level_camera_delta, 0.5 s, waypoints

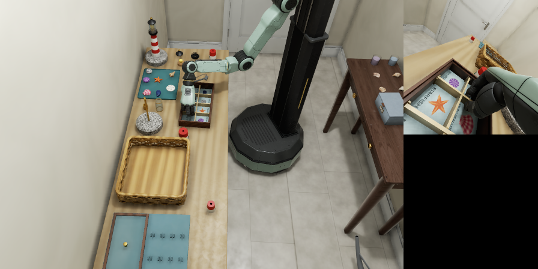R -69 1490 1339, -1 100 -7, -10 -7 -99, 0, tips 20 46 148, 30 65 150, 9 65 150, -13 52 67. Base. Camera 1522, 0 79 62, 100 0 0

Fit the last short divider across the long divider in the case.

R501505500500500500501t500499500i500501500m500501500r500500500 B500500500
